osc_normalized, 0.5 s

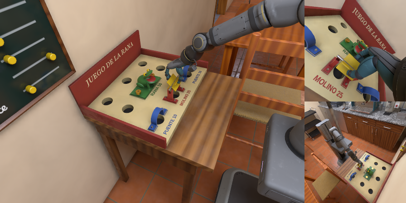R 566 -98 109, -1 2 -100, 100 -1 -1, 25, tips 13 19 104, 18 58 105, 3 56 105. Base. Camera 315 493 623, 38 -60 -70, -88 -47 -8

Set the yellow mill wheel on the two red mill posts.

[-0.001, 0.003, -0.075, 0.000, 0.000, 0.000, 0.74, 0.000, 0.000, 0.000, 0.000, 0.000, 0.000, 0.000, 0.000, 0.000, 0.000, 0.000, 0.000]
